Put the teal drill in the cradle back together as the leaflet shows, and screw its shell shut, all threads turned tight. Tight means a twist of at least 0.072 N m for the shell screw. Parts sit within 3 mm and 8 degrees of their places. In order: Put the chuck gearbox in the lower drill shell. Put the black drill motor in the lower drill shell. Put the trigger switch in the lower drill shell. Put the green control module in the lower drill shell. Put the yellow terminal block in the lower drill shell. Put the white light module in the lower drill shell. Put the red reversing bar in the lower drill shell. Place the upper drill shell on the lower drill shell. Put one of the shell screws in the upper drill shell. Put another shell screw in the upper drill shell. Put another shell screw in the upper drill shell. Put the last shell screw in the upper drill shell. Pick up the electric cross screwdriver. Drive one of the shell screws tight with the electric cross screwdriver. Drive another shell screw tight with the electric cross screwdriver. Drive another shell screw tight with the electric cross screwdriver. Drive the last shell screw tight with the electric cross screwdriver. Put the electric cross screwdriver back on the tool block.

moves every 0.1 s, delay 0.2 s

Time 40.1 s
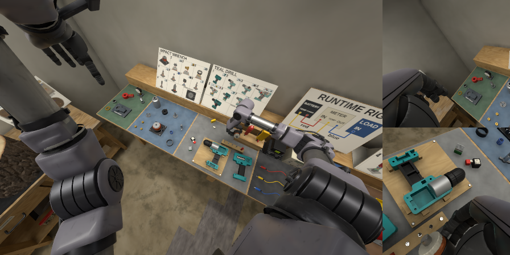C560 R573692347551584484415552500036t514522624i523572626m505572625r488543556l472541551e617618294 L431558326500600500568500427096t515512623i526395624m505394625r484394622l460398603e451571255 E458561

R492498491498480510500
R492497490499480511500
R491497489499479512500
R491496489500479512500
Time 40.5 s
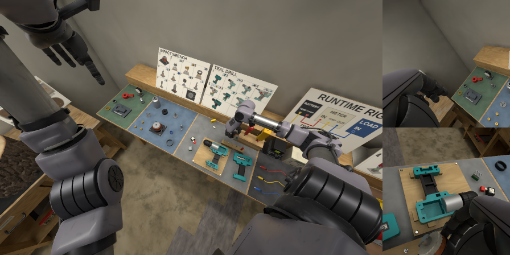C560 R570691343541591496412538472036t514522624i523572626m505572625r488543556l472541551e619614295 L431558326500600500568500427096t515512623i526395624m505394625r484394622l460398603e451571255 E458561

R489496488500480513500
R489496488500480513500
R488496487500480513500
R488495486501481514500t505531490
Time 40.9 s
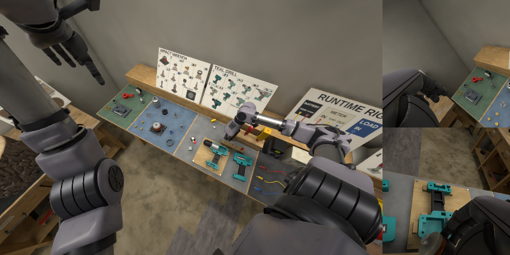C560 R565690339523597506420523445036t514522624i523572626m505572625r488543556l472541551e623608297 L431558326500600500568500427096t515512623i526395624m505394625r484394622l460398603e451571255 E458561

R488494485501481515500
R488493486501482515500
R486493484502482515500
R487496485502484514500
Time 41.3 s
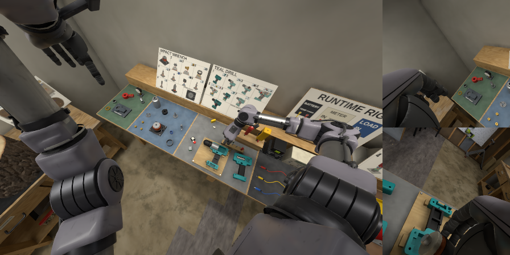C560 R558688332497599512439507421036t516522624i523572626m505572625r488543556l472541551e625600299 L431558326500600500568500427096t515512623i526395624m505394625r484394622l460398603e451571255 E458561

R492513490501489510500
R496532496501495505500
R498540498
R499538500500500500500
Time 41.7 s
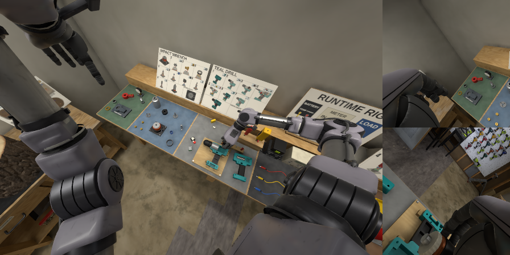C560 R554689327478597512454500411036t516521624i523572626m505572625r488543556l472541551e625603297 L431558326500600500568500427096t515512623i526395624m505394625r484394622l460398603e451571255 E458561

R500530500
R500521499
R501510500t502531490i499483495
hold
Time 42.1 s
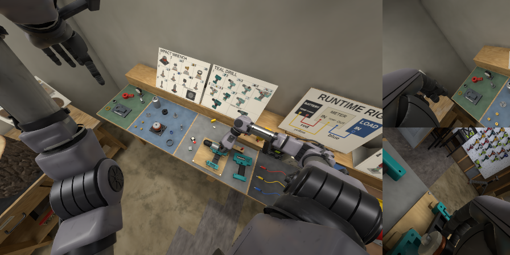C560 R553705326476596511455499411036t516521624i523572626m505572625r488543556l472541551e617625287 L431558326500600500568500427096t515512623i526395624m505394625r484394622l460398603e451571255 E458561

hold
hold
R500500500
R499500500
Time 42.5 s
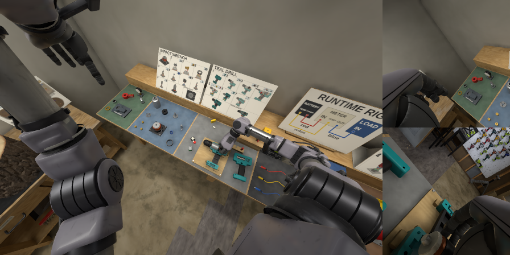C560 R553708326477597511455500411035t515521624i523572625m505572625r488543556l472541551e615627285 L431558326500600500568500427096t515512623i526395624m505394625r484394622l460398603e451571255 E458561

R498501500
R498502500
R499504500
R500505500
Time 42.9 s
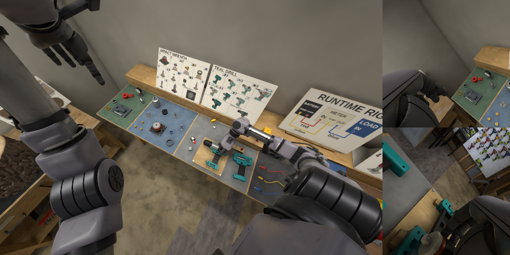C560 R552708326477597512455500411035t515521624i523572625m505572625r488543556l472541551e614628285 L431558326500600500568500427096t515512623i526395624m505394625r484394622l460398603e451571255 E458561

R500504500
R500504500
R499505500
R500505500
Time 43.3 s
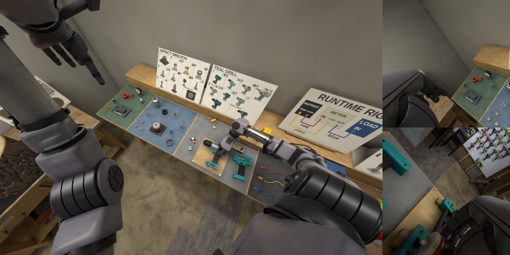C560 R552711326477597512455500411036t515521624i523572625m505572625r488543556l472541551e613630284 L431558326500600500568500427096t515512623i526395624m505394625r484394622l460398603e451571255 E458561

R500504500
R500504500
R500505500
R500505501
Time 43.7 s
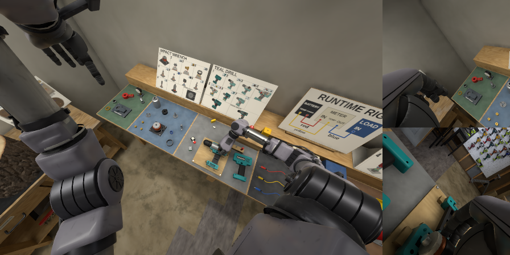C560 R552713326477597511455500411036t515521624i523572625m505572625r488543556l472541551e611631283 L431558326500600500568500427096t515512623i526395624m505394625r484394622l460398603e451571255 E458561

R500499500
R500499500
hold
hold
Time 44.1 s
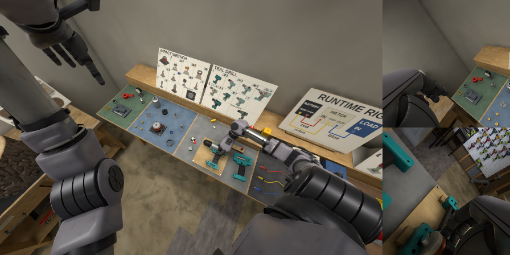C560 R552713326477597511455500411036t515521624i523572625m505572625r488543556l472541551e611632283 L431558326500600500568500427096t515512623i526395624m505394625r484394622l460398603e451571255 E458561

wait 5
R500501500
R500502500
R500504500
R500499500
R500499500
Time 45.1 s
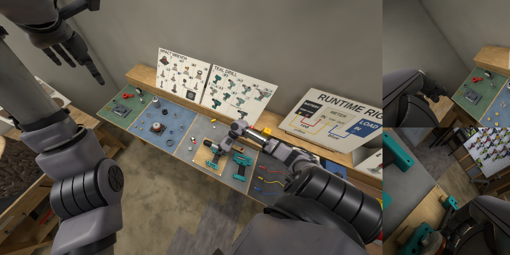C560 R552713326477597511455500411036t515521624i523572625m505572625r488543556l472541551e610632283 L431558326500600500568500427096t515512623i526395624m505394625r484394622l460398603e451571255 E458561

hold
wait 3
R500499500
R500494500
R500488501
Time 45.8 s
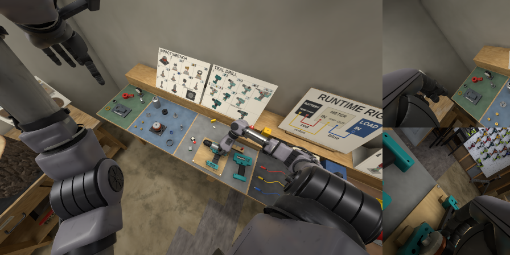C560 R552713326477597511455500411036t515521624i523572625m505572625r488543556l472541551e611632283 L431558326500600500568500427096t515512623i526395624m505394625r484394622l460398603e451571255 E458561

R500487501
R500489500
hold
hold
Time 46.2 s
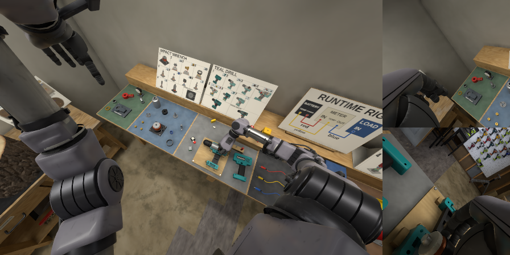C560 R552709326477597512455500411036t515521624i523572625m505572625r488543556l472541551e614628285 L431558326500600500568500427096t515512623i526395624m505394625r484394622l460398603e451571255 E458561

hold
R500499500
hold
hold
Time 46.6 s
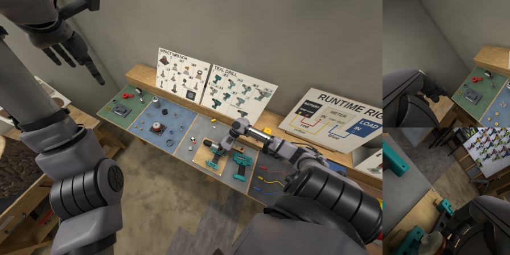C560 R552708326477597512455500411036t515521624i523572625m505572625r488543556l472541551e614628285 L431558326500600500568500427096t515512623i526395624m505394625r484394622l460398603e451571255 E458561

R500500500500500501500
R500501500500500502500
R500502501
R500504501
R500505500
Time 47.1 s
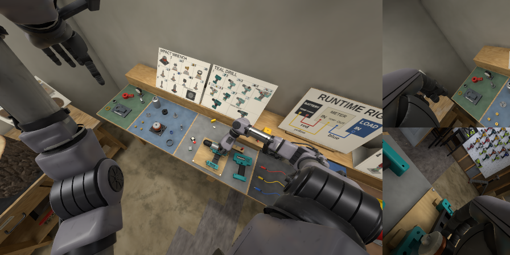C560 R552709326475596511455499411036t515521624i523572625m505572625r488543556l472541551e614628285 L431558326500600500568500427096t515512623i526395624m505394625r484394622l460398603e451571255 E458561

R500505500
R500499500
Rt502531490
R500497501
